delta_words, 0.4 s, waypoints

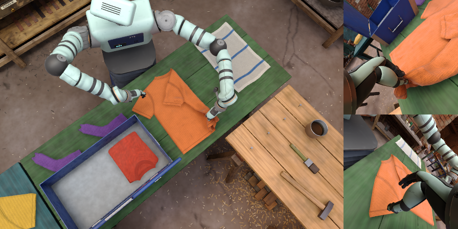R -166 1343 529, -1 100 0, 89 0 46, 55, tips 13 5 105, 18 73 106, 4 73 106. L 241 1373 439, 13 99 11, 70 -17 69, 0, tips 14 -33 105, 18 -42 106, 3 -40 105. Base. Camera 1470, 2 95 31, 100 -2 0

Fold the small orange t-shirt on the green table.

R right 0 open 1t500500500i500500500m500501500 L left 18 down 9 near 3 tipaway 7 cw 10 tipright 5t505461475i495528483m502512493 B500499500
